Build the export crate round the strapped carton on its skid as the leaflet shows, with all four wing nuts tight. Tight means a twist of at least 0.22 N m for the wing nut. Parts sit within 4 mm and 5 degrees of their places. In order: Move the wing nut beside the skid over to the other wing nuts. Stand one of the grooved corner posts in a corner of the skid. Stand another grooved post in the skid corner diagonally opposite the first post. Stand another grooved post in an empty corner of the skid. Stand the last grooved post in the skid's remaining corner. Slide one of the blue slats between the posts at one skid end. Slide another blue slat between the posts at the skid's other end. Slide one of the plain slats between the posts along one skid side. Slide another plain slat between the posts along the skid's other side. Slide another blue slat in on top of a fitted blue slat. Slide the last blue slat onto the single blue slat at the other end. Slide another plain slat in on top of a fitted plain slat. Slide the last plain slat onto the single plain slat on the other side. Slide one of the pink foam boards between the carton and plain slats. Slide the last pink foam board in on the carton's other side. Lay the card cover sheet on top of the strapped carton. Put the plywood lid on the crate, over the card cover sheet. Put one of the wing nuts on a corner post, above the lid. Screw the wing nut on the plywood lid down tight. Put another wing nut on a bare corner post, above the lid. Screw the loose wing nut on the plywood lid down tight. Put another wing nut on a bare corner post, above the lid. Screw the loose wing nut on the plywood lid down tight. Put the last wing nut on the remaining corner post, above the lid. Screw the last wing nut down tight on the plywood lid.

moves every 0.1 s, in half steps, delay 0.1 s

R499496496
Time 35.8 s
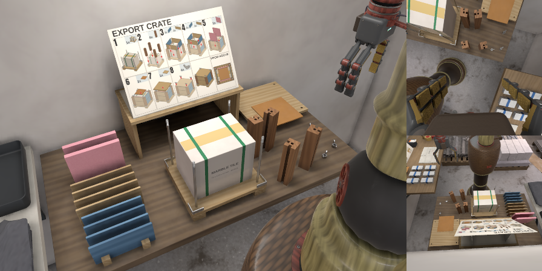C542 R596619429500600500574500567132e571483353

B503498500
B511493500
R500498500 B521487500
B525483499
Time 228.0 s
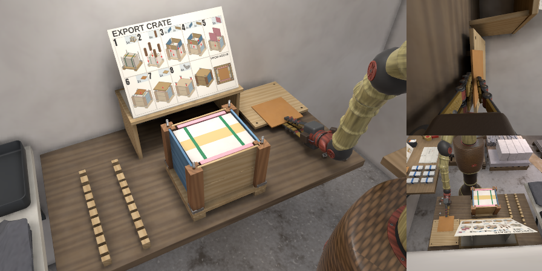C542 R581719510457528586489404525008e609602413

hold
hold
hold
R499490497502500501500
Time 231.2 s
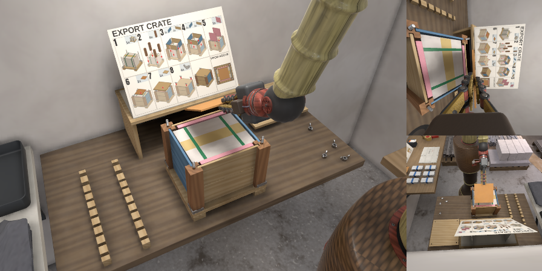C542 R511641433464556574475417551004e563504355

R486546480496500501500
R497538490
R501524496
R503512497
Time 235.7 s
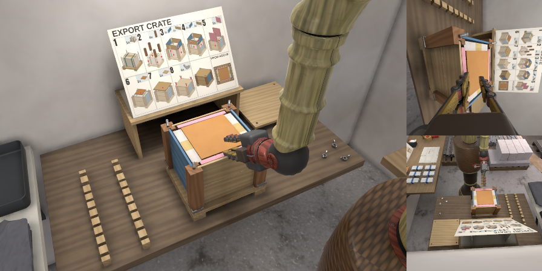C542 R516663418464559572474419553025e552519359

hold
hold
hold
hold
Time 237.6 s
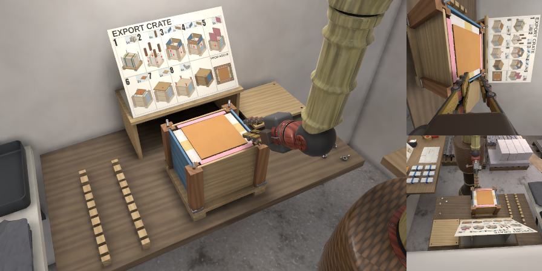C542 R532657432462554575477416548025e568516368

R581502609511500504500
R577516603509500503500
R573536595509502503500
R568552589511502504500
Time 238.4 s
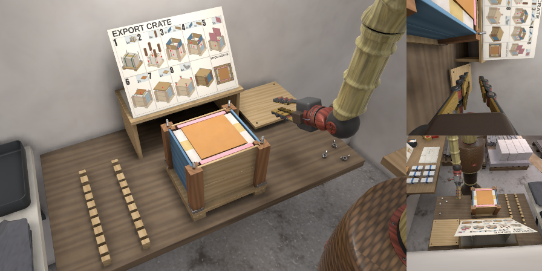C542 R562674475459539582484408535025e594548399

R554602572509502503500
R554602572509502503500
R552600571509500505500
R548596570509500503500
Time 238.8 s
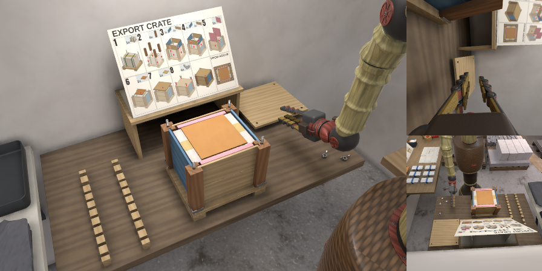C542 R571692488458533585486406530025e601568406

R540588567508502503500
R530578566508502503500
R520562558506502502500
R511548546
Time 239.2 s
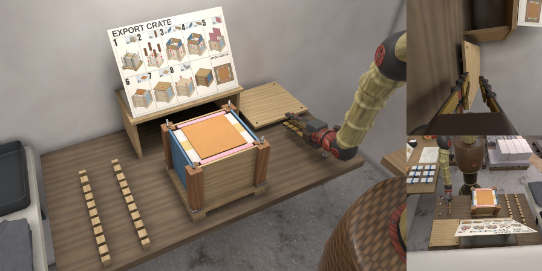C542 R580711503456526586489403524025e608593410

R503528533502502501500
R497514520
R495504509
hold
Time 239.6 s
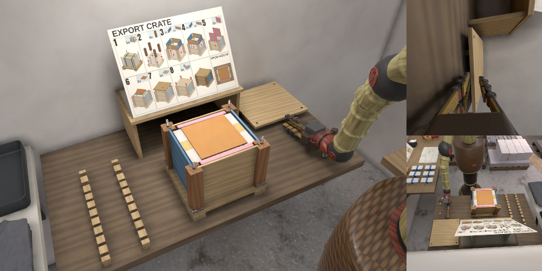C542 R582719511457524587490403522025e609605411

hold
hold
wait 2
R496496499
R494494498
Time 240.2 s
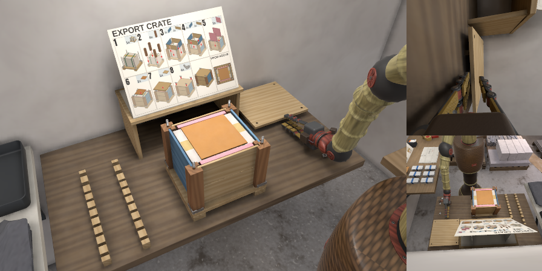C542 R581719512457524587490403522025e608605411

hold
hold
hold
R497498501
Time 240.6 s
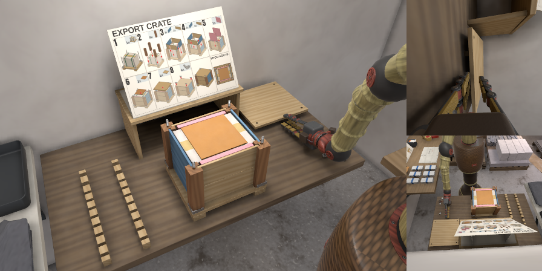C542 R581719512457524587490403522025e608605411

R495500507
R489502519
R484504528
R480506533
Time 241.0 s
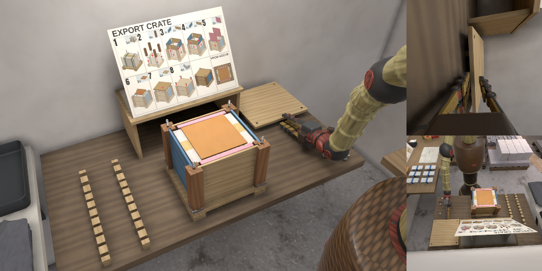C542 R579720516457524587490403522025e607608412

R483506530498500499475
R490502524
R493498514
R497498503500502500500
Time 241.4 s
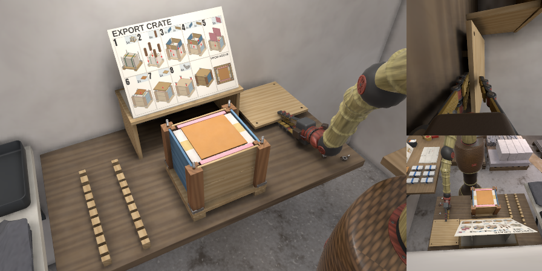C542 R576721521457525587490403523024e605611413

hold
hold
hold
hold
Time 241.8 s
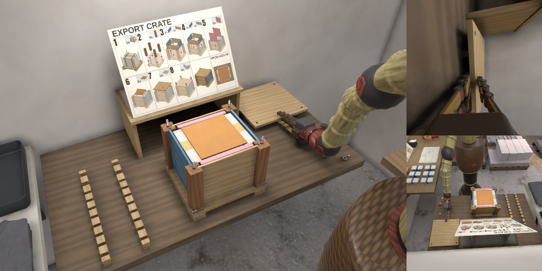C542 R576721521457524587490403522017e604612413

hold
hold
hold
R498490499498500499500
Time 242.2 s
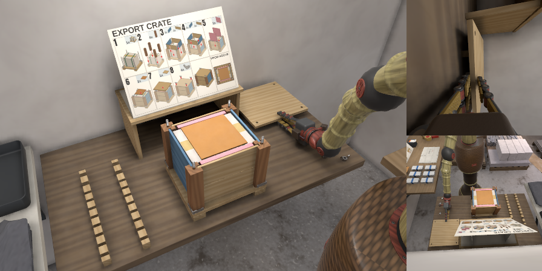C542 R576721521457522587491403520016e604613413

R498482499502500501500
R497466501507500505500
R497452501513500506500
R502432494516500508500
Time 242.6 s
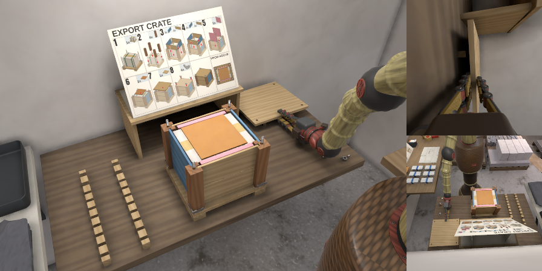C542 R576717522456517588494401515013e605613412

R507422481516500508500
R515398469520500509500
R522388455520500509500
R532388437514500507500
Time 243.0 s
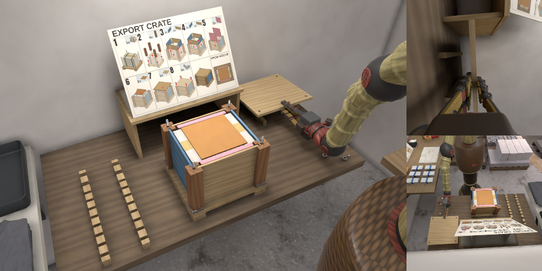C542 R578700515456504590499400504011e607601411

R539390425511500504500
R543394413
R544394409
R538396409
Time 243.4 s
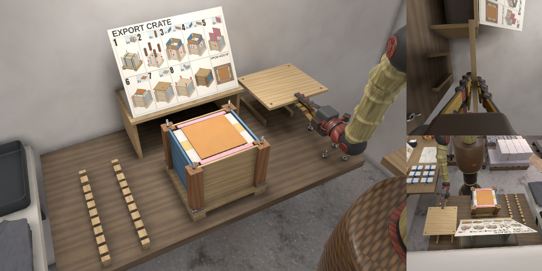C542 R587680499457502590500400502011e613579406

R530400409
R508412410
R487420411
R457434411
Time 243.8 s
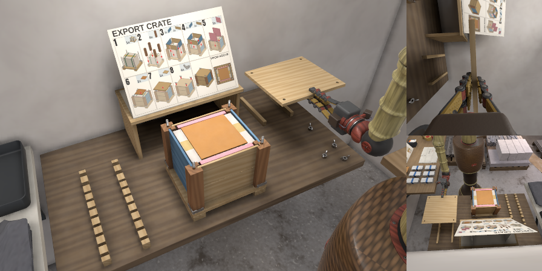C542 R590666483457502590500400502011e617564400

R433442413508498503500
R409452413
R396460415
R390466413
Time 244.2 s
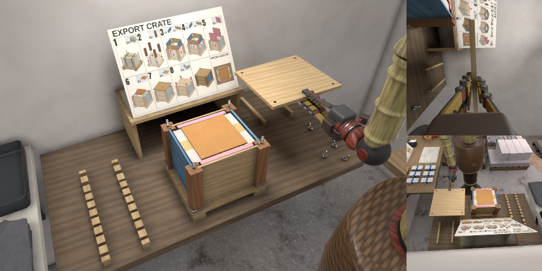C542 R576656465457501591500400501011e608553393

R388472413
R388478413
R388486413505496504500
R390492413
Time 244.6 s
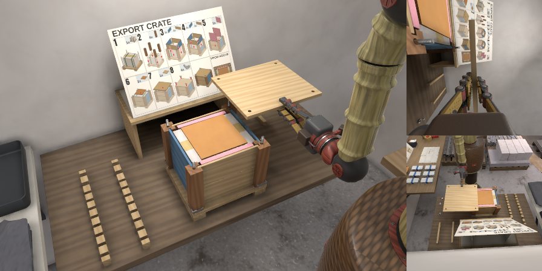C542 R552652446458500591501400500011e581548385

R390500413506496502500
R393504418
R397510420e383530436
R407516425e392534439
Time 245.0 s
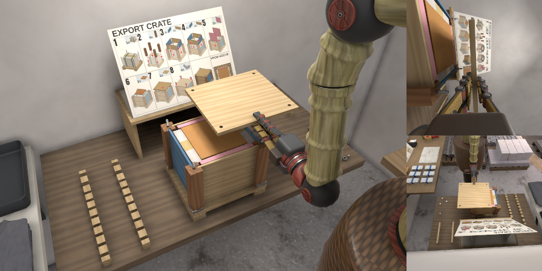C542 R531654429458499591501400499011e556551372

R419524434
R437526449503496503500
R456524463
R478522478
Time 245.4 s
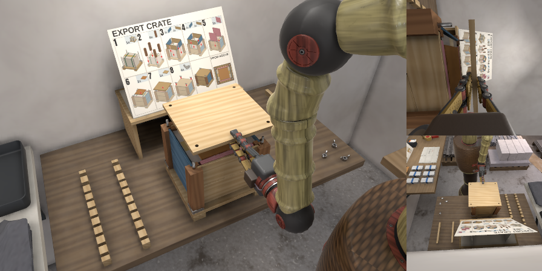C542 R517659418457498590502400499011e541557361

R491518490
R499508497
hold
hold
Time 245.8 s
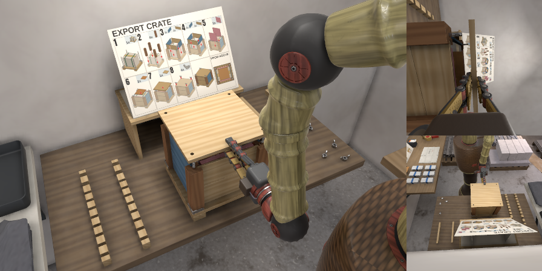C542 R516663417457498590501400499011e539560360

R503494499506500502500
hold
R503496499506500502500
hold
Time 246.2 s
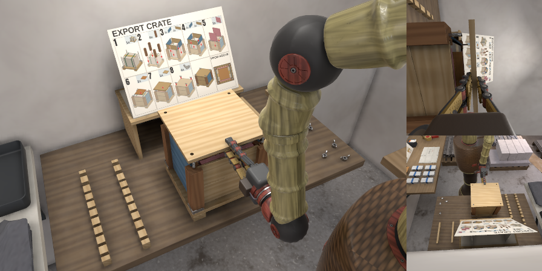C542 R516663417457497590502400498011e539560360

hold
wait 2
R506496502
R508496503
hold
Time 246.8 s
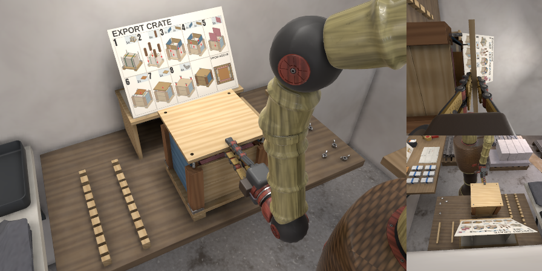C542 R516663417456497590502400498011e539561360

hold
hold
R502494501505500504500
hold
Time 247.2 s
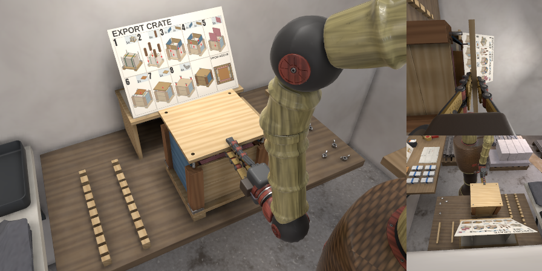C542 R516663417457497590502400498011e539561360

hold
hold
R503494499
R503500499
R503504497
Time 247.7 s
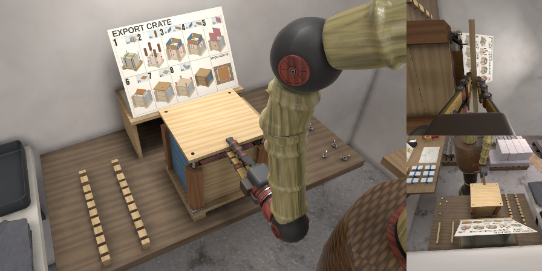C542 R516663417457496590502400497011e539561360

R503508497502498501500
R503506497
R505506498
R505506498e487514506
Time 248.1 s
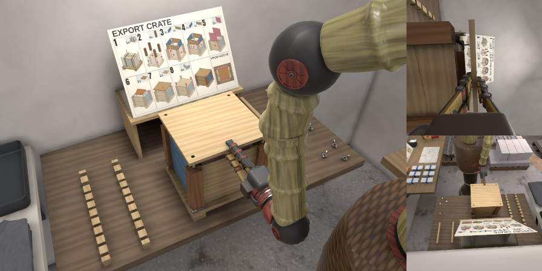C542 R516665416456497590502400498011e539564360

R503508499e482514509
R502508501e482514511
R502510501
R504506499
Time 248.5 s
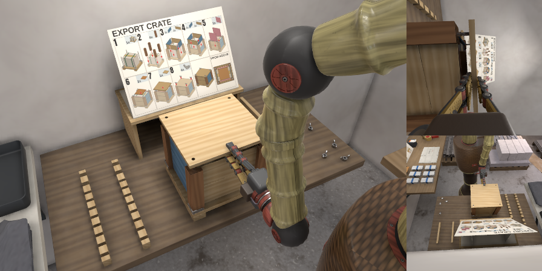C542 R516667416456497590502400498011e537565362

R504502499
hold
hold
R503496499502500501500
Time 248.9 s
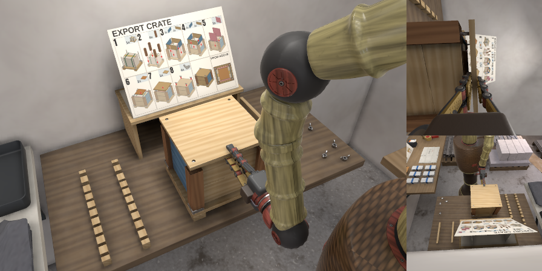C542 R517669416456497590502400498011e537567362

hold
R502496501500500500500
R502496501498500499500
R502498501498500499500
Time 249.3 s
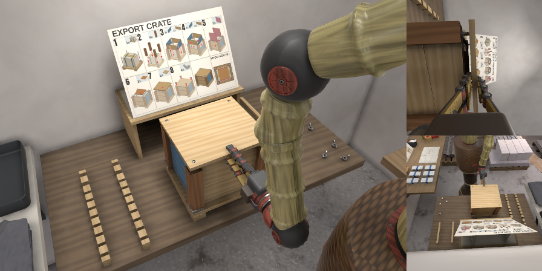C542 R517669416456500590500400500011e537565362

R503498499498500499500
hold
R502496501498500499510
R502496501498500499507
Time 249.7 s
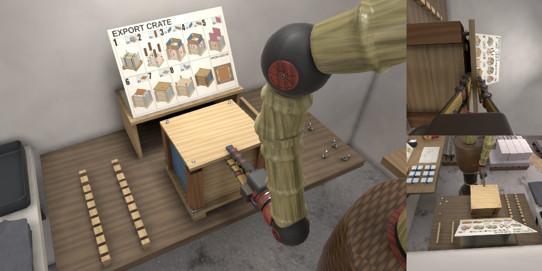C542 R517670416456504590499400504011e537564362

hold
hold
hold
hold
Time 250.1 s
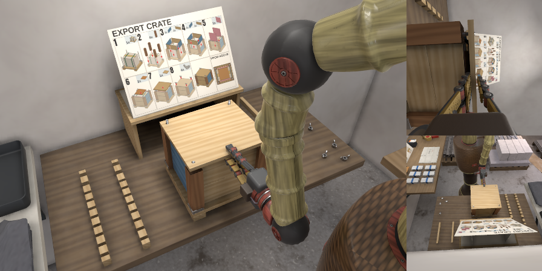C542 R516670416456504590499400504019e537563362

R504496499502500501500
hold
hold
R502496501
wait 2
R505496493
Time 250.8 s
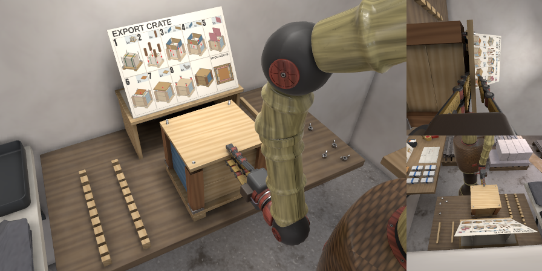C542 R517670416456504590499400504019e537564362

R508496488
R510496484
R510496484
R508500488
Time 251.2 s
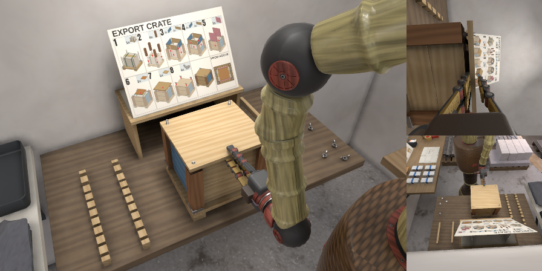C542 R517670415456504590499400504019e536564361

R506506494500500500506
R506512496
R507514492500500500507
R512508479496500499500
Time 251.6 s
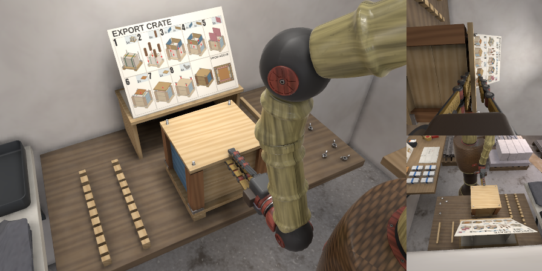C542 R518672413456504590499400504019e535566360

R517498468487500494500
R518486466470500488500
R517478470456500480500
R514476477454500480500
